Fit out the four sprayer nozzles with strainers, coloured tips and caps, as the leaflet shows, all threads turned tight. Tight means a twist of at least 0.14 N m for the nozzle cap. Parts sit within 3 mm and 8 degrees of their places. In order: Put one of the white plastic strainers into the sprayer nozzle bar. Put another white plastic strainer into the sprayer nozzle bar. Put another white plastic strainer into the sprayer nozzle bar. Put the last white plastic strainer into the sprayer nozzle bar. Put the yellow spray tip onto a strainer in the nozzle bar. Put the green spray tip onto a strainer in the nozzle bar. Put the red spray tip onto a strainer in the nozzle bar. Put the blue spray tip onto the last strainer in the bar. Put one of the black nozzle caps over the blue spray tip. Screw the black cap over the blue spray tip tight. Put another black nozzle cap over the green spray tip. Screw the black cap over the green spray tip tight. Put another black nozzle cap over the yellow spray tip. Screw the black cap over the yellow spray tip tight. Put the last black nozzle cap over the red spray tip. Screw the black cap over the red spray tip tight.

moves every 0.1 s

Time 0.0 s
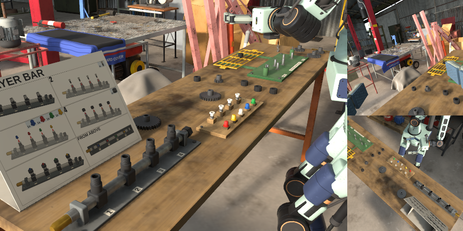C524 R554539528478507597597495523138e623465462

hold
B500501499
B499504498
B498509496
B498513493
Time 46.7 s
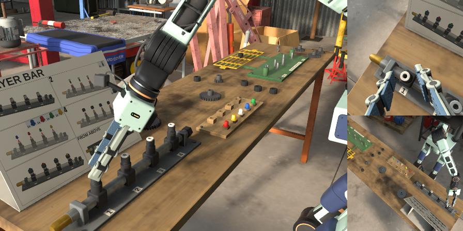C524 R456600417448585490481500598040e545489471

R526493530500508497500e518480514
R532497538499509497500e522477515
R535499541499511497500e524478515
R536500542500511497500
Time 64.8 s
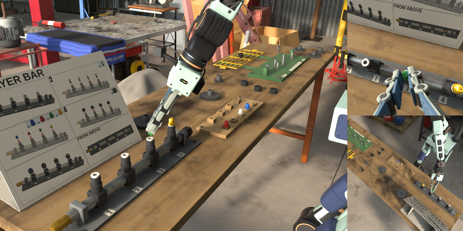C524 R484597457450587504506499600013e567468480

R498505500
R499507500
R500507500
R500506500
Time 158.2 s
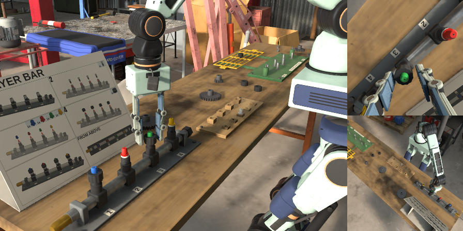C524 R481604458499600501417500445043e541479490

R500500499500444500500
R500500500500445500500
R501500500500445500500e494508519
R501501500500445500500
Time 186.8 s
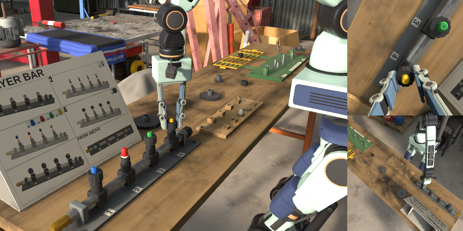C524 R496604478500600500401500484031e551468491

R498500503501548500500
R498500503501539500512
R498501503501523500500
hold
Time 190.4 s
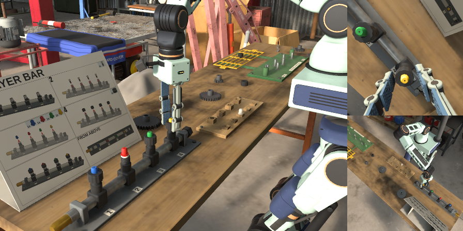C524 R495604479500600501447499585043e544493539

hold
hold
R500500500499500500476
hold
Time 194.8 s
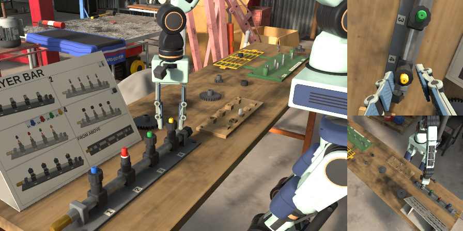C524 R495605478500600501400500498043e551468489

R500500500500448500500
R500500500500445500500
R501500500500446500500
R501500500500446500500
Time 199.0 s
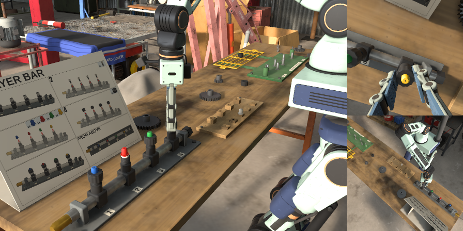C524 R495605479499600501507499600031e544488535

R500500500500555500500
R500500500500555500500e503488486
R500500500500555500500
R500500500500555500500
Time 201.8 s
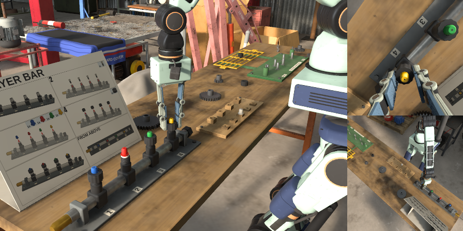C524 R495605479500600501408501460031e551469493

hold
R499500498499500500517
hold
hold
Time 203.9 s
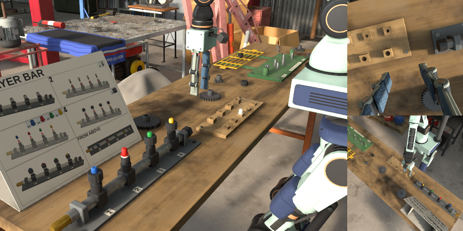C524 R520593523499600501451500413057e575455516

R526500548500483499500
R526500548501482500500
R526500549501482500500
R526500549501482500500
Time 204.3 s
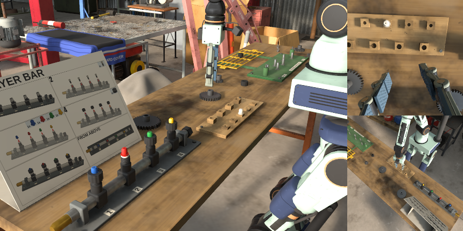C524 R530593542499600500473500404057e583455525

R526500549501482499500
R526500550501483499500e518504523
R525500549501483500500
R526500549501482500500
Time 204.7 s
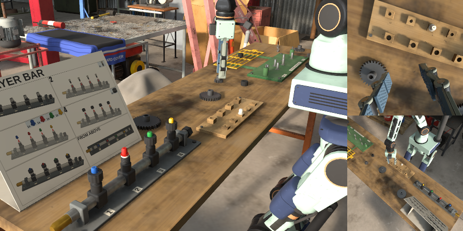C524 R544593566500600500502500400057e591456535

R526500549501482500500
R526500549500483500500
R526501548500483499500
R525503548501482500500
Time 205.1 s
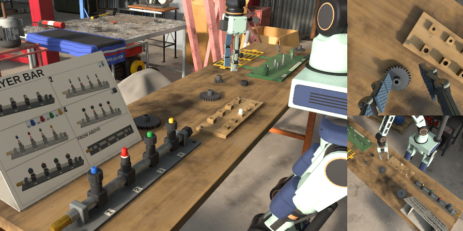C524 R555593587500600500529500404057e599460545

R525507548501482500500
R525512547501482500500
R524517546501482500500
R524523544501482500500
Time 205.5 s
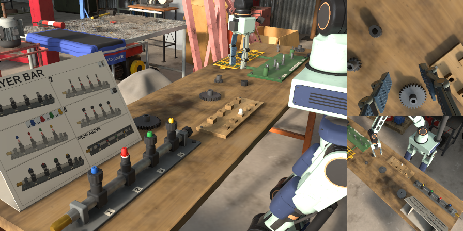C524 R567598608500600499554500416057e607469558

R522528541501483500500
R520530538501483500500
R518529534502484500500
R513522525502489500500
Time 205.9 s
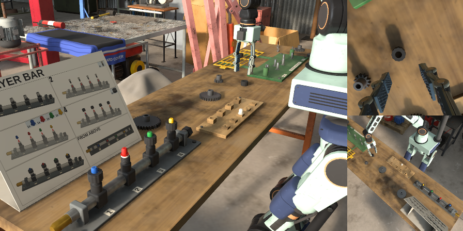C524 R575609623500600499572499430057e613483570

R507514515501493500500
R502506507
hold
hold
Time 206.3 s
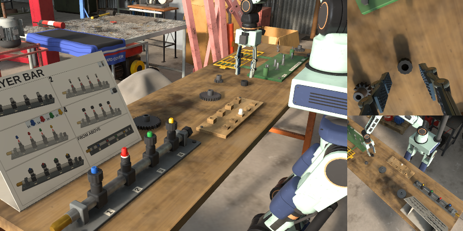C524 R578615629500600500578500437057e614487573

R499500500
R500501501
R501506501
R502512501
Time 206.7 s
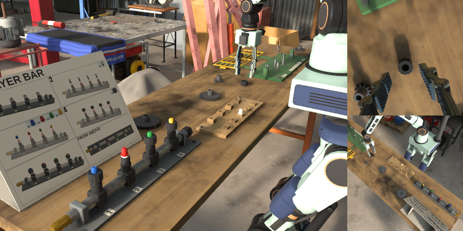C524 R579616629500600500578500437057e614488573

R502517501
R502519501
R501518501
R500514500
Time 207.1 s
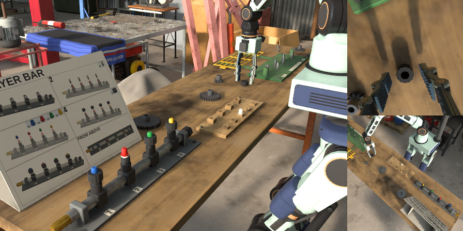C524 R579623629500600500578500437057e613493576

R500507499
hold
hold
hold
R500500500500500500460
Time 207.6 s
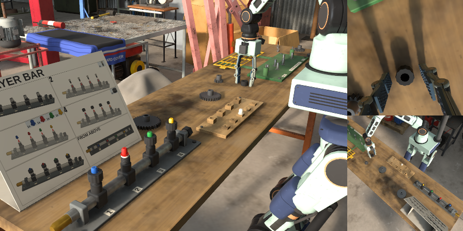C524 R579625629500600500578500437057e613494577

R500500500500500500460
R500501500500500500460
R500501500500500500460
R500500500500500500465
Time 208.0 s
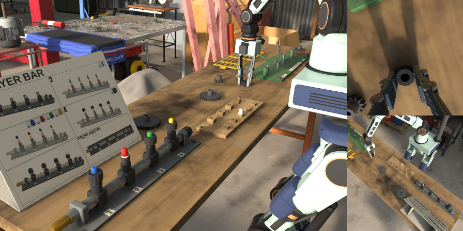C524 R579625629500600500578500437031e613494577

hold
hold
hold
R500492501500498500500
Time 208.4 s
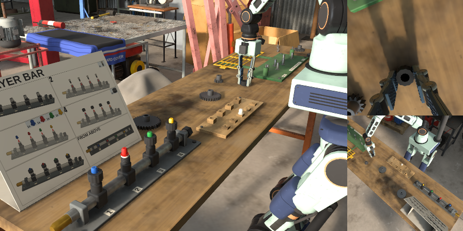C524 R579625629500600500578500437030e613494577

R500483500500495500500
R500471498500490500500
R498462496500486500500
R496456493500484500500
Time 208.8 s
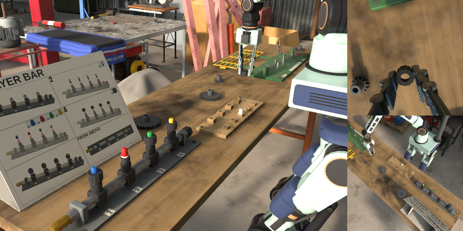C524 R579611628500600501587500451030e616486572

R494458488500483500500
R489463481499482500500
R486470474499481500500
R482478466499481500500e502481483
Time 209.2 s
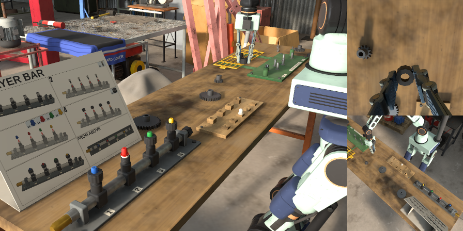C524 R574597621500600501596500473030e618475564

R478486459499481500500e499482484
R475494455500482500500e494485485
R474498453500483500500
R474500451499483500500
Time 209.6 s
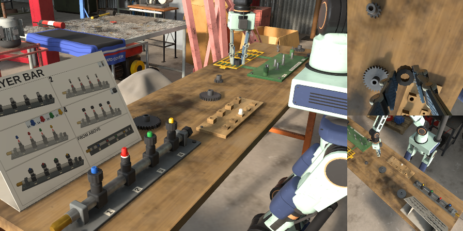C524 R562593599500600501600500504030e615468556

R473500451499483500500
R473500452499483500500
R473500451499483500500
R475500452499483500500
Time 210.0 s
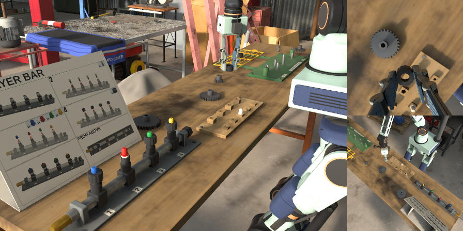C524 R550593578500600501595499530030e609464551

R474500451499483501500
R473500451499483501500
R474500452499483500500
R473501452499483500500
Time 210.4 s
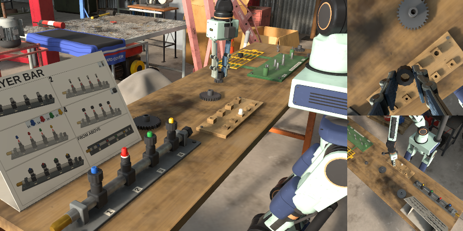C524 R539594557500600501584499554030e601461547

R474501452500483500500
R474500450500482500500
R473500450499483500500
R474500452499483501500
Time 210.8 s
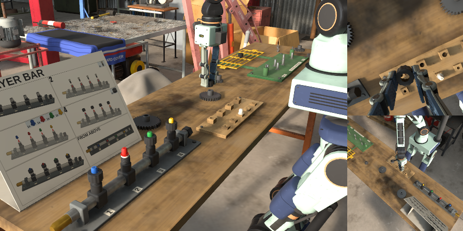C524 R526594535500600501567499574030e590462544

R474500453499483501500
R474500452499483500500
R473500451500483500500e468512497
R474500451500483501500e468513495
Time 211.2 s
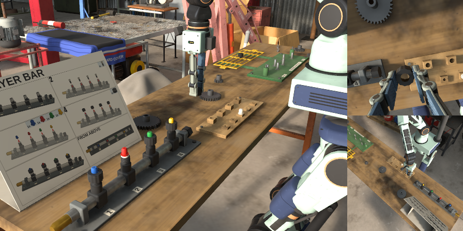C524 R514594514500600501546499589030e577466542

R474500451499482501500e467513491
R474501452499483500500e466514488
R473501452500483500500e465517486
R474500452500483501500
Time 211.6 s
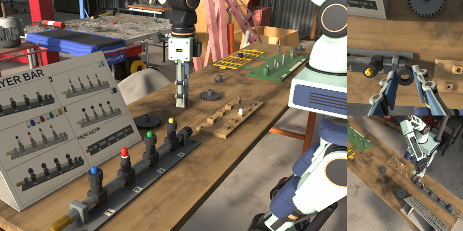C524 R502594493500600501521499598030e561473537

R475500452499483501500
R474500452499483501500
R473501452500483500500
R474500452500483501500
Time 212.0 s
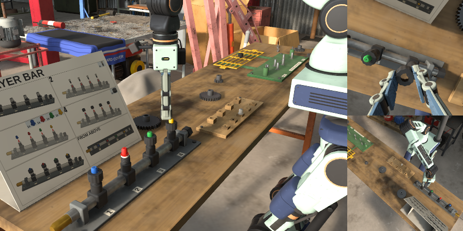C524 R490594472501600501495499600030e546481528

R474500452500483501500
R474500453499483501500
R473501452499483501500
R474501453500483501500
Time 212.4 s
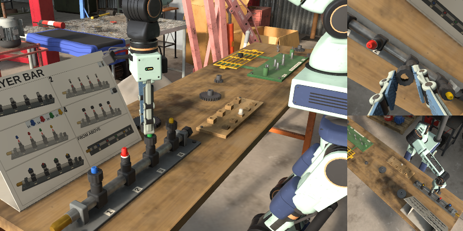C524 R479594451501600500469500595030e534492514

R477501457500485501500
R483501469499489501500
R489500481499493501500
R495499492
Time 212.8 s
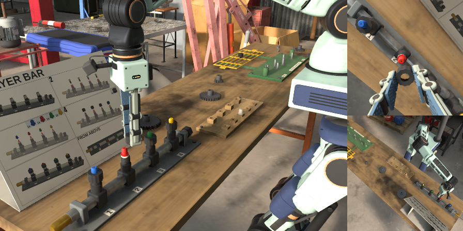C524 R472594439500600500455500589030e528500502

R498500498500499501500
hold
R500500500
hold
R496501497500499500500
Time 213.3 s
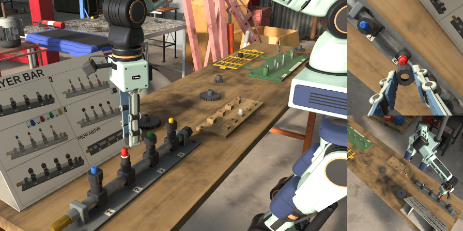C524 R472594439499600500455499589030e528500501

R491502495500497500500
R490507495500497500500
R492511496500498500500
R495513498
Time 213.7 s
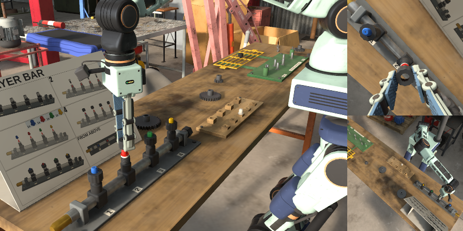C524 R468597437500600500452500588030e526504498

R498513499
R500511500e498507503
R500509500
R500508500
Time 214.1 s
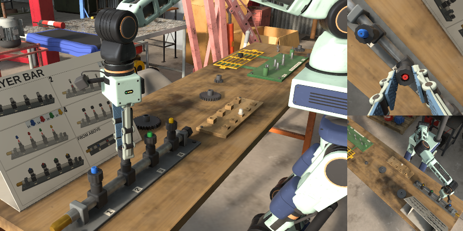C524 R467602437500600500451500587030e525508498

R500507500
hold
hold
R500503500
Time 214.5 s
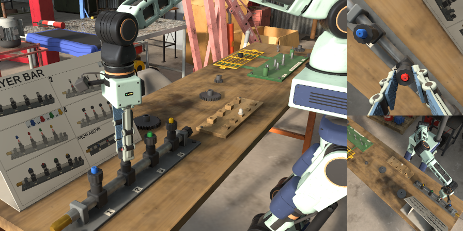C524 R468603437500600501451500587030e525508498

R499501500500502501500
R499500500499516500500
R499500500500532500500
R499500500500544500500
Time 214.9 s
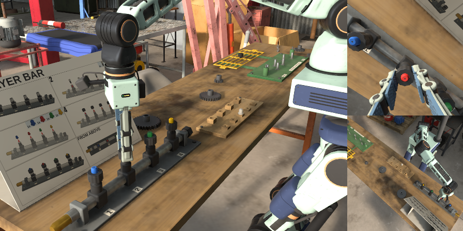C524 R468603437500600501467499594030e526507497

R499500500500551500500
R499500500500555500500e503492494
R499500500500556500500
R499500500500555500500
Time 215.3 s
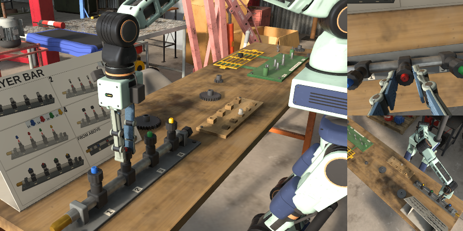C524 R468603437500600500551500586030e527503494

R499500500500555500500
R498500500500555500500
R499499500500555500500e503493491
R499499500500554500500
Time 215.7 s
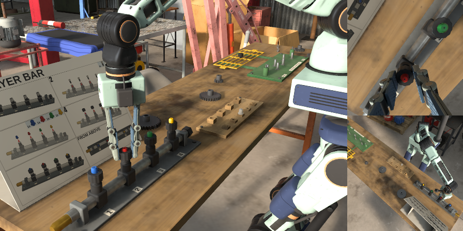C524 R468603437499600500598501520030e529499490

R499499501500555500500
R499499501500555500500
R499499501500555500500
R499499501500556499500
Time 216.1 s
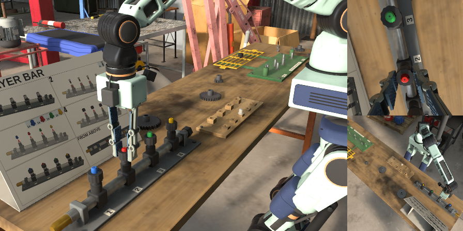C524 R468603437499600500581501441030e531495485

R499499501500555499500
R499499501500555499500e504497489
R499499501500556499500
R499499501500556500500
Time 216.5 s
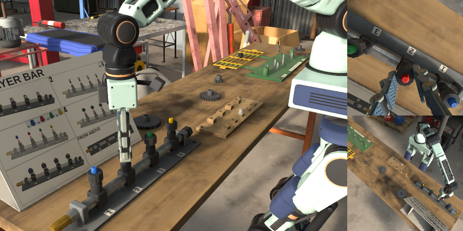C524 R468603437499600501509501400030e533494479

R499499501500554500500
R499499501500555500500
R499499501500556500500
R499499500500556500500
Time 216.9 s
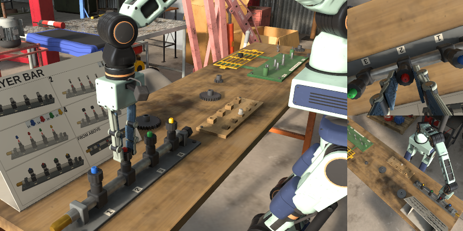C524 R468603437500600501433500425030e536492473

R498499500500555500500e504499490
R498499500500555500500
R498499501500553500500
R498499500500548500500
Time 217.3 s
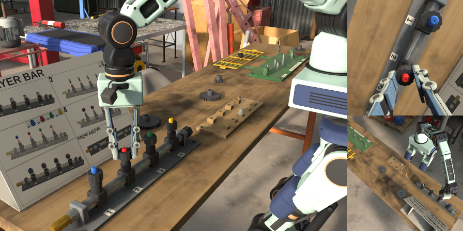C524 R468603437500600500400500499030e538491468

R498499500500539500513
R498499500500523500500
hold
R501501500
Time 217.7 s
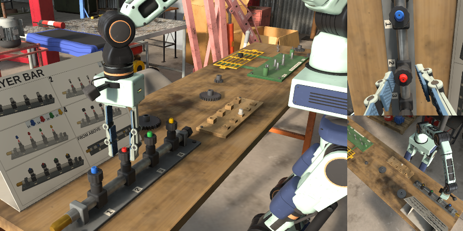C524 R467603437500600500407500536043e539491466

R501501500501497500500
R501501500500484500500
R501500500500468500500
R500500501500455500500
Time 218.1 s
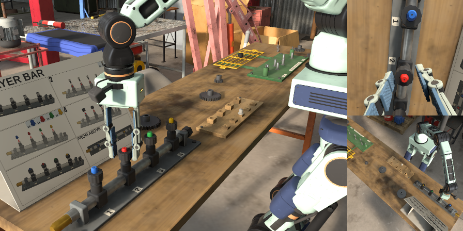C524 R467603437500600500401500513043e538491467

R500500499500448500500
R500500500500446500500
R500500500500446500500
R500500500500446500500
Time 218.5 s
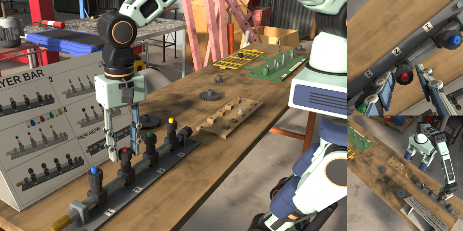C524 R467603437500600501423500436043e536492472

R500500500500446500500
R500500500500445500500e493504516
R500500500500444500500
R500500500500445500500
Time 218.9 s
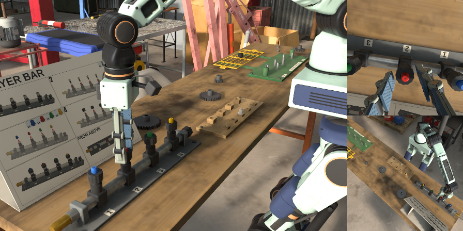C524 R467603437499600501495501400043e533493479

R501500500500445500500
R500500500500444500500
R500500500500445500500
R500500499500445500500
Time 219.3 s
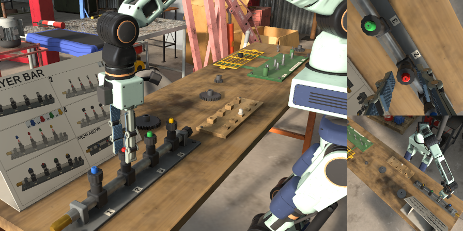C524 R467603437499600501571501429043e531495484

R500500500500446500500
R500500500500445500500
R500500500500446500500
R500500500500445500500e494510513
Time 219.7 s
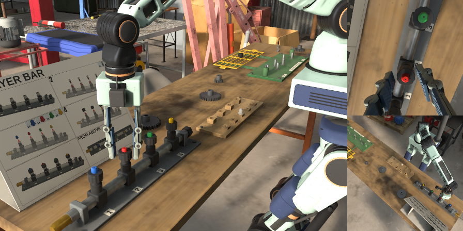C524 R467603437499600501600501495043e529498489

R500500500500446500500
R500501500500446500500
R500500499500446500500
R501500500500445500500
